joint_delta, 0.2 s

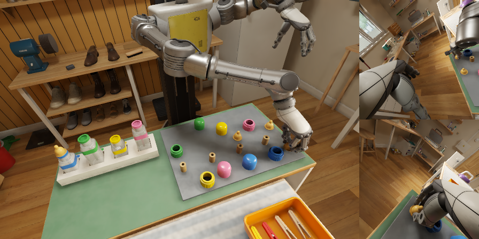R joints 89 20 -83 52 -116 59 -121, 784 55 877, 0 0 -100, 100 1 0, 18, tips 16 33 134, 26 66 135, 7 68 135, -11 43 66. L joints 80 77 -57 143 72 -98 98, 531 243 1095, 0 0 -100, -96 -29 0, 104, tips 9 10 133, 25 -112 135, 7 -113 135, -11 -113 131. Torso joints 665. Base. Camera 1024 -445 1413, -70 26 -66, 42 90 -9

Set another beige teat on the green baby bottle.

R519528503535510525512485t501513496i499494498m500494498r500500497 L501500500501500499501500 B500500500
